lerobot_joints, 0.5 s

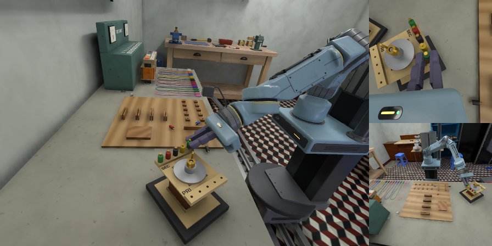R joints -53 59 -33 66 -25 5 -124, 742 438 123, 84 22 -49, 26 -97 1, 10. Torso joints 443. Base. Camera 809 784 377, -11 -85 -51, -99 7 9
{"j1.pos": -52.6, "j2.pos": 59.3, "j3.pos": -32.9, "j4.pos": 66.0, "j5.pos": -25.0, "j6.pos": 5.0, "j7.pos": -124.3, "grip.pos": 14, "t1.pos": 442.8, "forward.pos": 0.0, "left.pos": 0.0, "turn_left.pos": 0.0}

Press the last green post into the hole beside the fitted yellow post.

{"j1.pos": -53.3, "j2.pos": 60.7, "j3.pos": -34.2, "j4.pos": 66.3, "j5.pos": -24.3, "j6.pos": 3.7, "j7.pos": -122.9, "grip.pos": 0, "t1.pos": 442.7, "forward.pos": 0.0, "left.pos": 0.0, "turn_left.pos": 0.0}
